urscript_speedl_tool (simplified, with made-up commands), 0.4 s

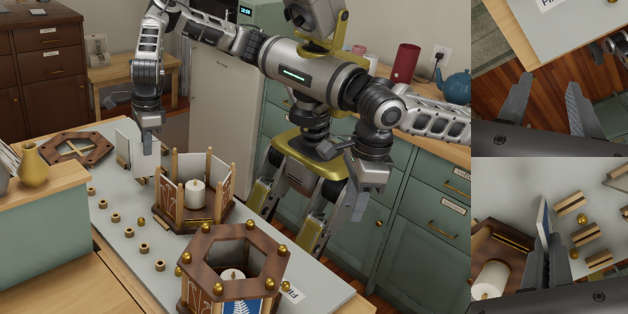R -177 600 986, 0 100 0, -40 0 91, 3. L 265 504 672, 0 100 0, -2 0 100, 38. Base. Camera 735, 4 52 85, 100 -8 0

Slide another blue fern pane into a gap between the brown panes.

right: speedl(in_tool([-0.012, -0.047, 0.000, 0.00, 0.00, -1.33]), a=5)
right: rq_move(255)
left: speedl(in_tool([0.000, 0.000, 0.000, 0.00, 0.00, 0.00]), a=5)
left: rq_move(168)
set_base([0.000, 0.000, 0.000])
